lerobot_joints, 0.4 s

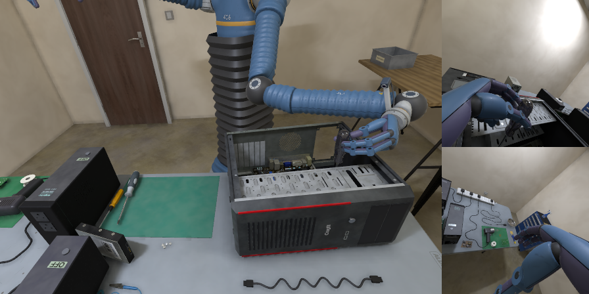R joints 106 19 -83 75 -109 85 -124, 870 12 627, 0 0 -100, 100 0 0, 116, tips 15 -27 139, 23 111 142, 6 111 142, -11 112 137. L joints 49 22 95 83 -149 108 170, 498 885 241, 73 -63 -27, -67 -74 -6, 29, tips 14 -19 145, 23 -63 142, 6 -62 142, -10 -36 58. Torso joints 468. Camera 1057 1096 598, -50 -67 -55, -76 64 -9
{"right_j1.pos": 106.1, "right_j2.pos": 18.9, "right_j3.pos": -83.2, "right_j4.pos": 74.9, "right_j5.pos": -109.2, "right_j6.pos": 84.6, "right_j7.pos": -124.3, "right_grip.pos": 100, "right_thumb_x.pos": 15.0, "right_thumb_y.pos": -27.0, "right_thumb_z.pos": 138.7, "right_index_x.pos": 23.0, "right_index_y.pos": 110.7, "right_index_z.pos": 142.2, "right_middle_x.pos": 6.1, "right_middle_y.pos": 111.0, "right_middle_z.pos": 142.1, "right_ring_x.pos": -10.6, "right_ring_y.pos": 111.5, "right_ring_z.pos": 137.5, "left_j1.pos": 48.9, "left_j2.pos": 21.6, "left_j3.pos": 94.7, "left_j4.pos": 83.4, "left_j5.pos": -149.5, "left_j6.pos": 108.4, "left_j7.pos": 170.2, "left_grip.pos": 25, "left_thumb_x.pos": 14.3, "left_thumb_y.pos": -18.5, "left_thumb_z.pos": 145.0, "left_index_x.pos": 23.1, "left_index_y.pos": -62.9, "left_index_z.pos": 141.7, "left_middle_x.pos": 6.3, "left_middle_y.pos": -62.1, "left_middle_z.pos": 141.5, "left_ring_x.pos": -9.6, "left_ring_y.pos": -36.0, "left_ring_z.pos": 58.1, "t1.pos": 467.8}

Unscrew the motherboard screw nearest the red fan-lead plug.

{"right_j1.pos": 106.0, "right_j2.pos": 18.9, "right_j3.pos": -83.2, "right_j4.pos": 75.0, "right_j5.pos": -109.2, "right_j6.pos": 84.6, "right_j7.pos": -124.2, "right_grip.pos": 100, "right_thumb_x.pos": 15.0, "right_thumb_y.pos": -27.0, "right_thumb_z.pos": 138.7, "right_index_x.pos": 23.1, "right_index_y.pos": 110.7, "right_index_z.pos": 142.2, "right_middle_x.pos": 6.1, "right_middle_y.pos": 110.9, "right_middle_z.pos": 142.1, "right_ring_x.pos": -10.6, "right_ring_y.pos": 111.5, "right_ring_z.pos": 137.5, "left_j1.pos": 48.5, "left_j2.pos": 21.5, "left_j3.pos": 94.9, "left_j4.pos": 83.1, "left_j5.pos": -149.1, "left_j6.pos": 108.0, "left_j7.pos": 170.0, "left_grip.pos": 12, "left_thumb_x.pos": 16.4, "left_thumb_y.pos": -39.8, "left_thumb_z.pos": 145.0, "left_index_x.pos": 22.3, "left_index_y.pos": -49.9, "left_index_z.pos": 136.7, "left_middle_x.pos": 5.8, "left_middle_y.pos": -51.1, "left_middle_z.pos": 136.5, "left_ring_x.pos": -9.6, "left_ring_y.pos": -36.0, "left_ring_z.pos": 58.1, "t1.pos": 468.3}
